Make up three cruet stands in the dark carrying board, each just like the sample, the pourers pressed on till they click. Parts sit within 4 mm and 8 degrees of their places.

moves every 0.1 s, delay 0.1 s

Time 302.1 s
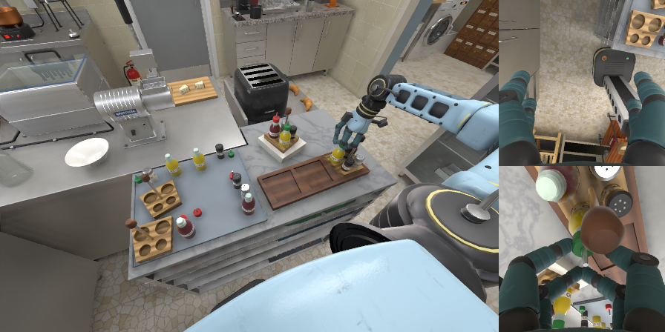C553 R586624373483598505491503400018t519485629i519519631m481504626r481496626e611555297 L384568256500600500587500549111t519566631i519434631m481434631r481566631e395519181 E470552

R501513500500500500500
hold
R501506500
R501499500
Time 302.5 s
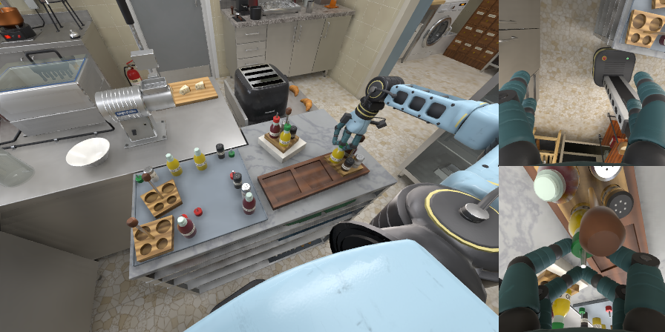C553 R586624374484599505491503400018t519485628i519519630m481504626r481496626e611555299 L385568256500600500587500549111t519566631i519434631m481434631r481566631e395519182 E470552

R501498500
hold
hold
hold
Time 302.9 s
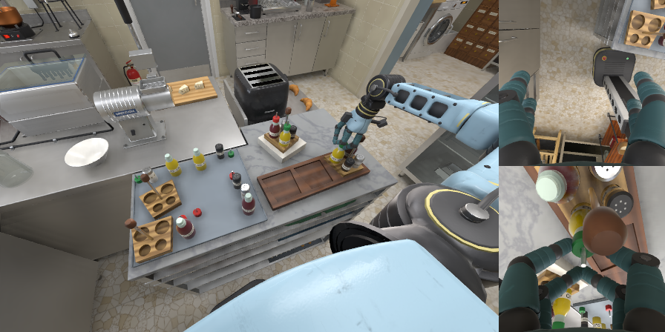C553 R585624373483599504491502400018t519485629i519519630m481504626r481496626e611555297 L384567256500600500587500549111t519566631i519434631m481434631r481566631e395519180 E470552

hold
Rt500530482i500453466m500468472r500532472
R501499499t500510496i500484494m500489494r500511494
R500498499t500499500i500501500m500501500r500499500
R500498499t500497500i500503500m500503500r500497500
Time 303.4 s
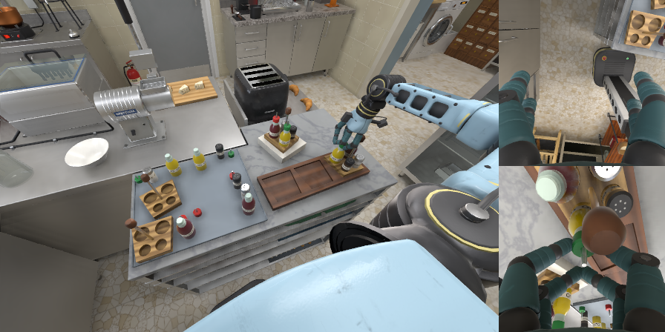C553 R585624373483598504491503400020t519484629i519521631m481505626r481495626e611555297 L384568256500600500587500549111t519566631i519434631m481434631r481566631e395519180 E470552

R500497498t500495500i500504499m500506500r500494500
R500495498t500479502i500518500m500524504r500476504
R500487498t500472501i500523500m500530504r500470504
R499477499t500481502i500516501m500528504r500473504
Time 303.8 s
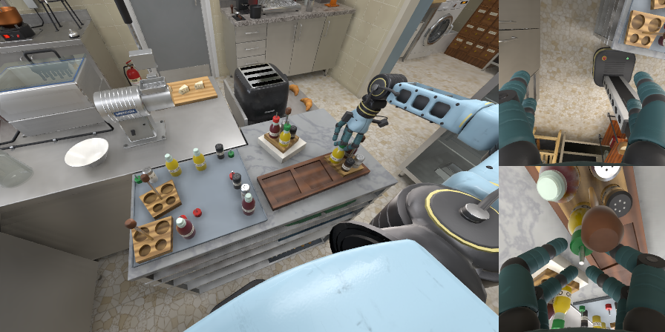C553 R585623373483598504491503400043t519471630i519530631m481517629r481482629e611555297 L384568256500600500587500549111t519566631i519434631m481434631r481566631e395519180 E470552

R492463498t500493500i500507500r500483501
R482454496500501500500m500509500r500491500
R462458493500506499500
R443469491499512498500r500497500
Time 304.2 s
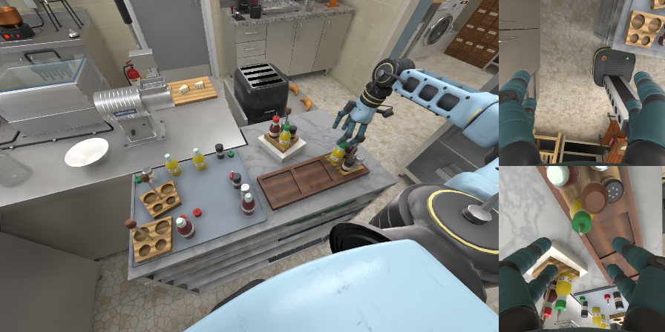C553 R582611372483598505490503401067t519458631i519541631m481540631r481461631e611554296 L384568256500600500587500549111t519566631i519434631m481434631r481566631e395519180 E470552

R428487489498518497500
R420501488498522497500m500501500
R419513487498524497500
R419519487498525497500
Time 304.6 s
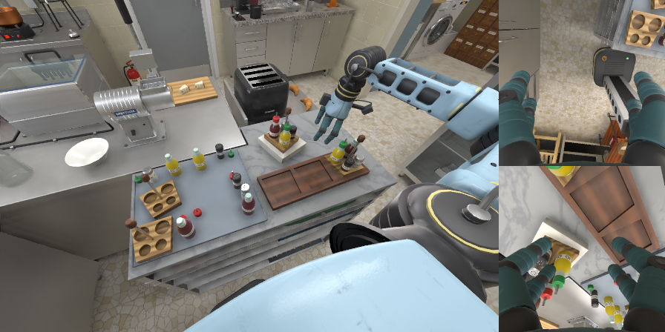C553 R556608369489599507467503406066t519459631i519541631m481541631r481459631e607554303 L384568256500600500587500549111t519566631i519434631m481434631r481566631e395519180 E470552

R420523487498525497500e467504542
R421525487497525497500e460505545
R421526488497526498500e453503545
R422527488497526498500e446506543
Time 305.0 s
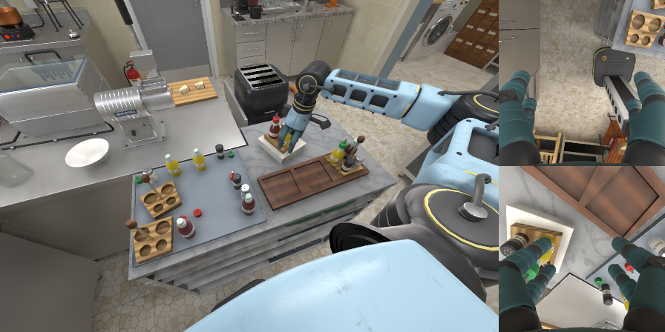C553 R534615366494600506445502416066t519459631i519541631m481541631r481459631e599556314 L384568256500600500587500549111t519566631i519434631m481434631r481566631e395519180 E470552

R422526488497526498500
R422526488497525498500
R422528488497525499500
R425530488497525499500
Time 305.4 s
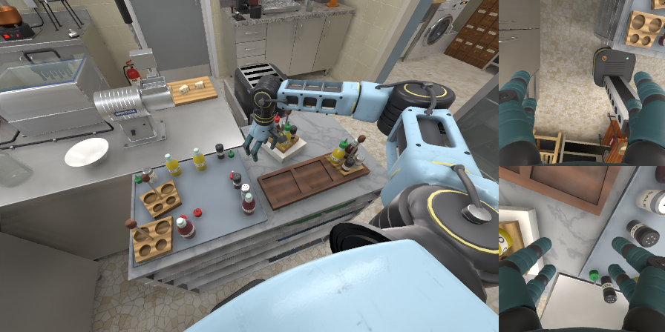C553 R508623363499600503424501435066t519459631i519541631m481541631r481459631e581558327 L385568256500600500587500549111t519566631i519434631m481434631r481566631e395519180 E470552

R434533489497522500500
R446534491498517500500
R465532494499511500500
R481526497
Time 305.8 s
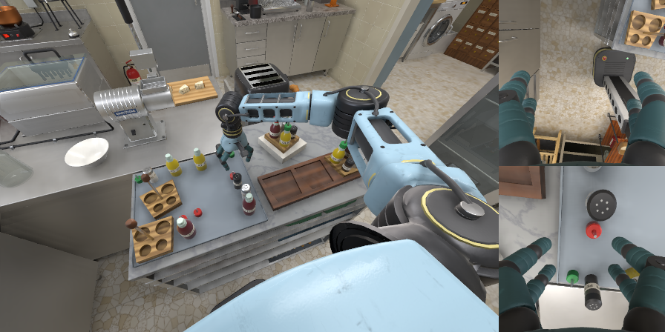C553 R486635359501600500410501456066t519459631i519541631m481541631r481459631e556564334 L385568256500600500587500549111t519566631i519434631m481434631r481566631e396519180 E470552

R493516499
R499508499
hold
R501500499500500501500
